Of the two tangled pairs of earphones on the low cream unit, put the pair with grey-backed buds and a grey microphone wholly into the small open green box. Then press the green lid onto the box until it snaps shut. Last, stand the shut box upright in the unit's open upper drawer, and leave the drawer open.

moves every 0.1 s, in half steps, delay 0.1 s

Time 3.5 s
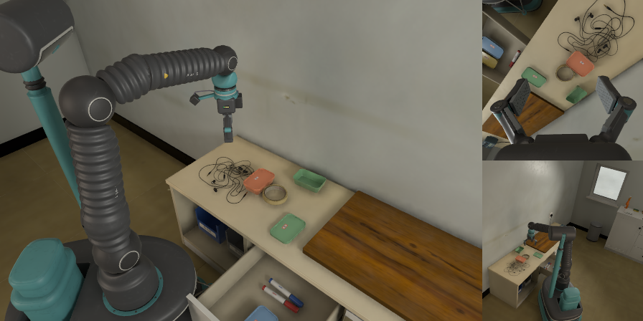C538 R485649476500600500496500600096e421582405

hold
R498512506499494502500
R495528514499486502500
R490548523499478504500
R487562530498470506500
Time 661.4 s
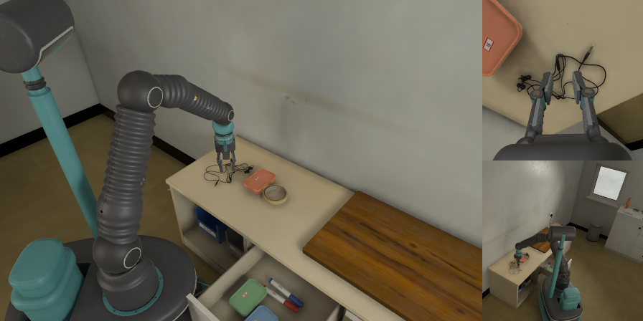C538 R479706505500600500401500489030e437593436

R484506498500536500500
R484506498500536500500
R484504498500536500500
R482504497500536500500
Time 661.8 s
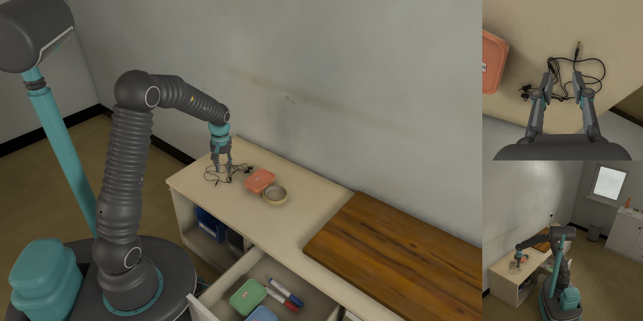C538 R475707504500600500401500517030e436593436

R482506497500536500500
R484506498500534500500
R488504499500526500500
R491500498500518500500
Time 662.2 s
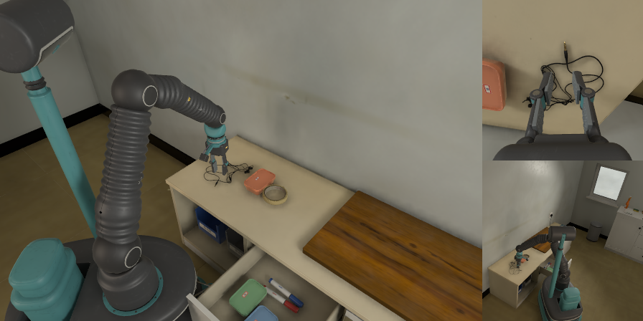C538 R472708504500600500409500542030e434592436

R496500499502510501500
hold
hold
hold
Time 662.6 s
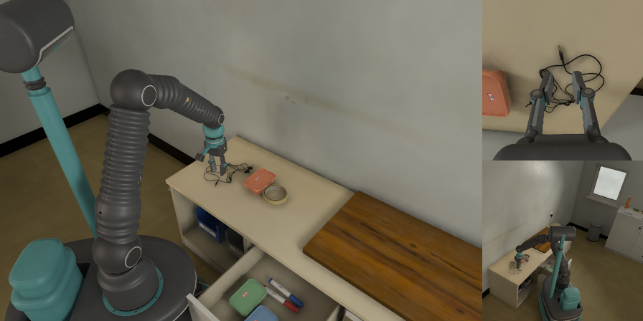C538 R471708504500600501413500549030e434592435

R496508492500492500482
R491516485500484500500
R489522479500478500500
R487526477500474500500
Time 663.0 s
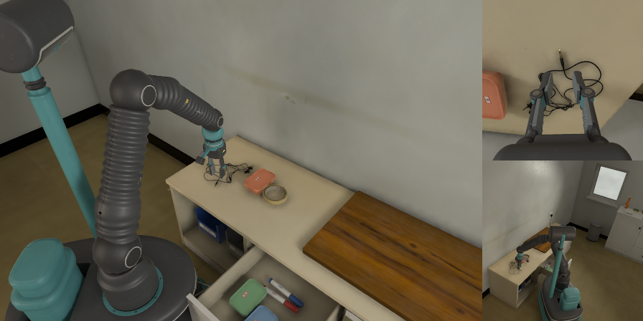C538 R469711502500600501410500543030e434592435

R489524479500478500500
R491516485500484500500
R496508492500490500500
hold
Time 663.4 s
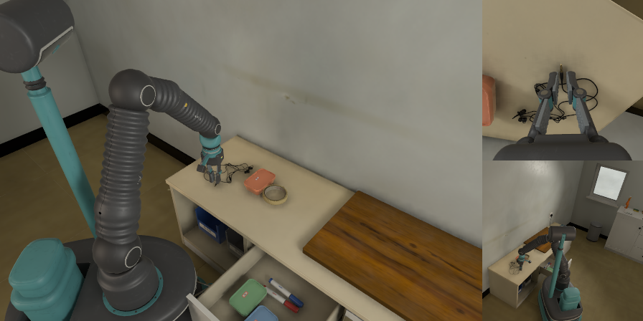C538 R467715498500600501404500529012e434592435

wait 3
R500502500
R500514500
R498524499
R500520500
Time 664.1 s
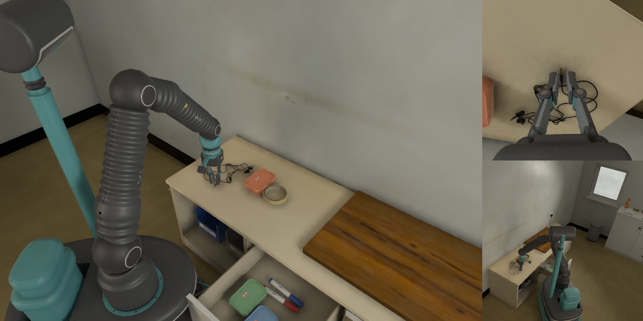C538 R467716498500600500404500528012e434592436

hold
hold
R500500500500500500488
hold
hold
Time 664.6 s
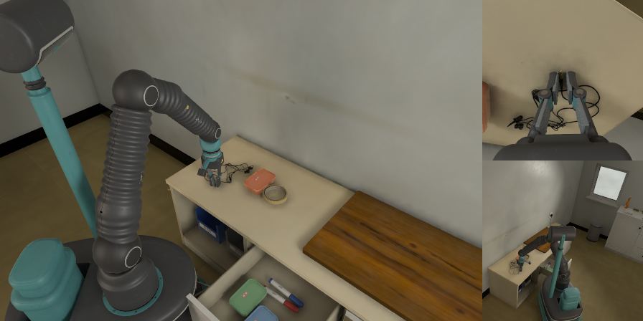C538 R467719498500600500404500528012e435593437

hold
hold
hold
hold
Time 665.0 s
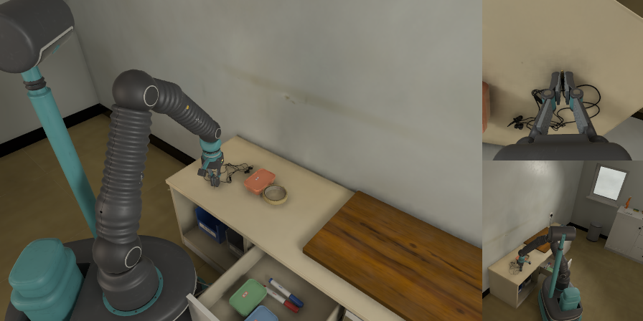C538 R467719498500600500404500528005e435593437

hold
R495490506500504500500
R492482514500510500500
R488484526500514500500
R484492531500518500500
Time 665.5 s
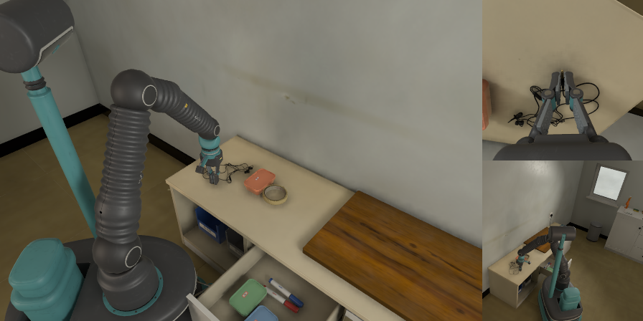C538 R466716500500600500406500533005e434592437

R480498535500520500500
R478500539500520500500
R482502537500518500500
R485504529502516501500
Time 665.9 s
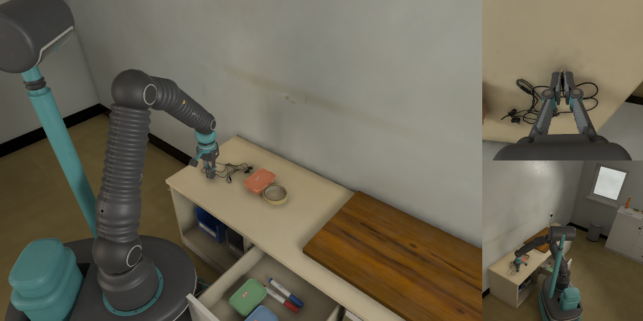C538 R462716507500600500411500546005e433594440

R492512517502510501500
R495516506500504500510
R499512502500500500506
hold
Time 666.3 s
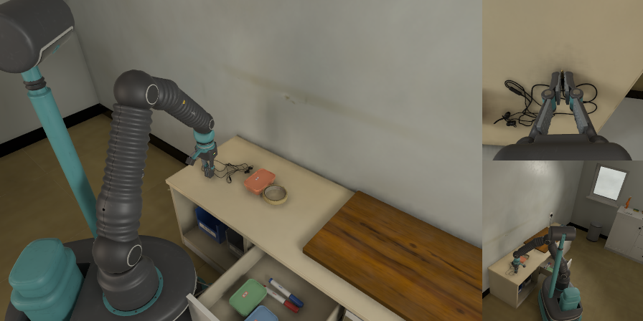C538 R460718511500600500414500551005e433596444

hold
hold
hold
R498498499
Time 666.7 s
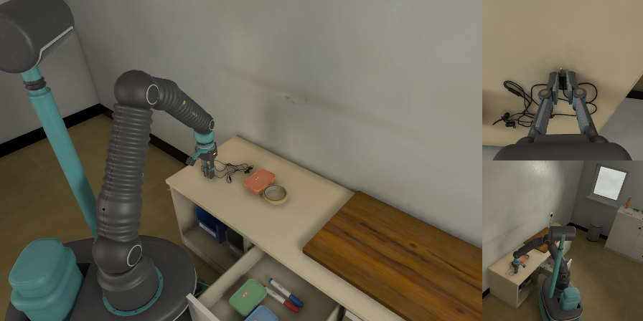C538 R460719511500600500414500551012e433596444

R498486499
R500474500
R502466501
R500466500
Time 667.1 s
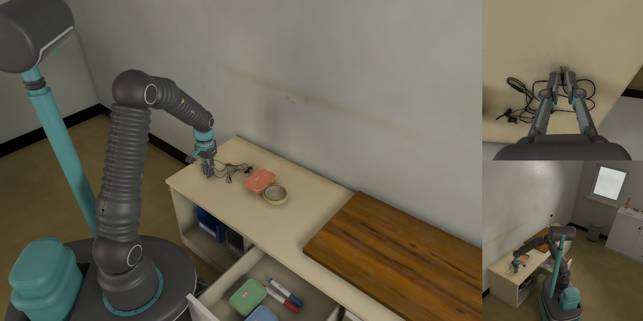C538 R460715511500600500414500551012e432595443

R504464501
R510462503500500500538
R532470507500498500500
R553482510500494500500
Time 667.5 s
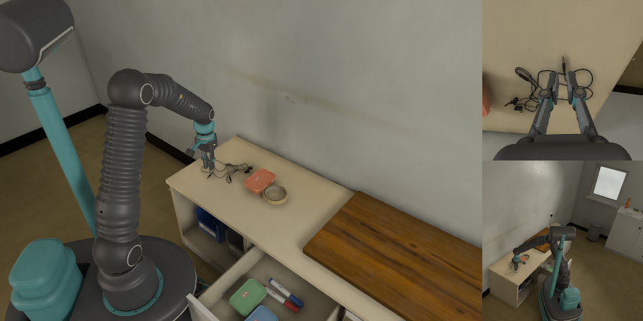C538 R462708511500600500414500551012e431593439

R580498514500492500500
R599510518500490500500
R608518517498488499500
R605516518500488497500
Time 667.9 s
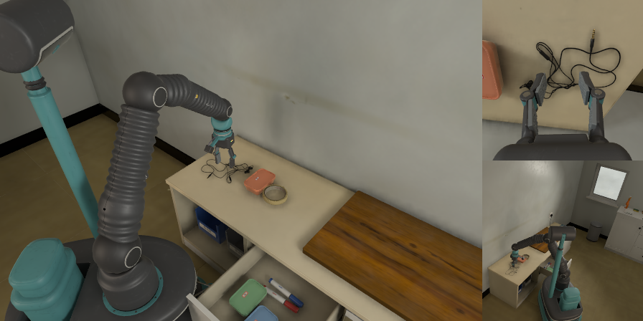C538 R480708514499600500411499545050e438597443

R586512513501490498500
R563510510500492500500
R534504506
R512502501501498498500
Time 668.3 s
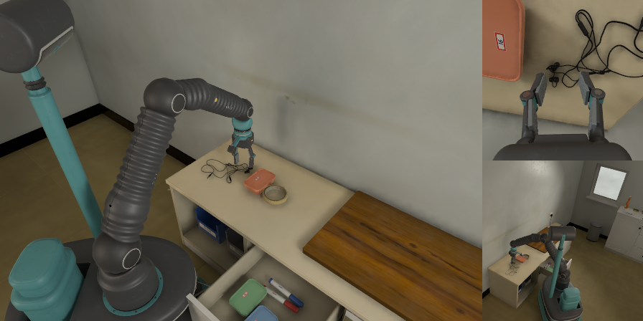C538 R496710517499600500408499539050e448603448

hold
R500500500
R500498500500506500477
R504490501500530500500
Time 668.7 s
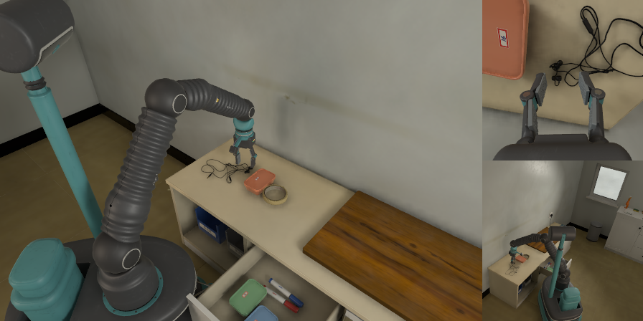C538 R497710517500600500408500539050e449604448

R507484500500556500500
R508486499500570500500
R506492495500572500500
R505494494502572497500
